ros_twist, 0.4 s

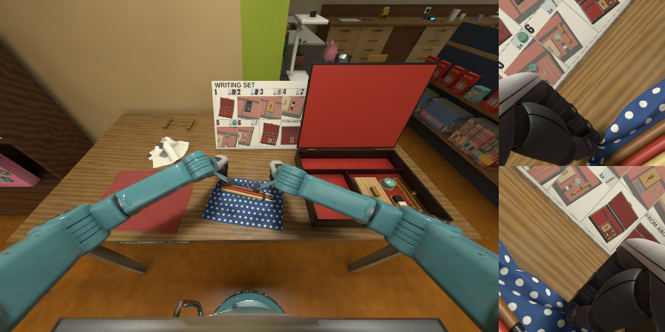R 530 -92 838, 12 0 -99, 99 -2 12, 0, tips 11 40 125, 18 45 124, 4 49 126. L 555 103 835, 7 -1 -100, -98 18 -7, 0, tips 13 -42 125, 21 -50 126, 4 -47 125. Base. Head 0 49. Camera 146 0 1362, 66 0 -75, 0 -100 0

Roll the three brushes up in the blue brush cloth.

right_twist: {linear: {x: 0.037, y: 0.001, z: -0.011}, angular: {x: 0.00, y: 0.05, z: 0.00}}
right_gripper: {position: 0.000}
right_thumb: {thumb_x: 0.000, thumb_y: 0.000, thumb_z: 0.000}
right_index: {index_x: 0.000, index_y: 0.000, index_z: 0.000}
right_middle: {middle_x: 0.000, middle_y: 0.000, middle_z: 0.000}
left_twist: {linear: {x: 0.014, y: 0.017, z: -0.006}, angular: {x: 0.00, y: 0.00, z: 0.14}}
left_gripper: {position: 0.000}
left_thumb: {thumb_x: 0.000, thumb_y: 0.000, thumb_z: 0.000}
left_index: {index_x: 0.000, index_y: 0.000, index_z: 0.000}
left_middle: {middle_x: 0.000, middle_y: 0.000, middle_z: 0.000}
cmd_vel: {linear: {x: 0.000, y: 0.000}, angular: {z: 0.000}}
head: {pan: 0.00, tilt: 0.00}
